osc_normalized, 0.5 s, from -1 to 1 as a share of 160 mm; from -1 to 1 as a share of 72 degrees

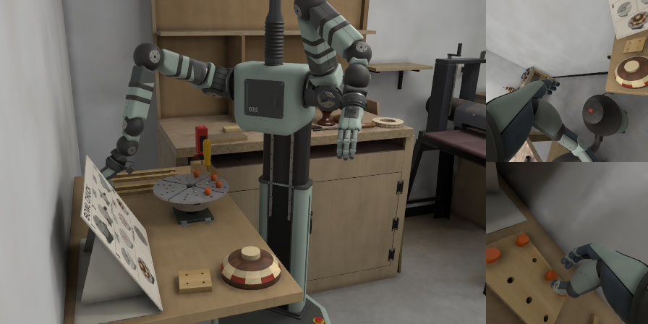R 497 -409 64, -1 0 -100, 71 -70 -1, 33, tips 13 16 104, 20 63 105, 6 62 105, -8 34 55. L 416 351 319, -1 1 -100, -98 -18 0, 81, tips 13 31 88, 18 -110 90, 4 -111 90, -11 -111 88. Base. Camera 1505 608 654, -85 -42 -32, -45 89 1

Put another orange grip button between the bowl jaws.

[-0.001, 0.013, -0.036, 0.000, 0.000, 0.000, 0.17, 0.000, 0.000, 0.000, 0.000, 0.000, 0.000, 0.000, 0.000, 0.000, 0.000, 0.000, 0.000, 0.000, 0.000, 0.000, 0.000, 0.000, 0.000, -1.00, 0.000, 0.000, 0.000, 0.000, 0.000, 0.000, 0.000, 0.000, 0.000, 0.000, 0.000, 0.000, 0.000, 0.000, 0.000]
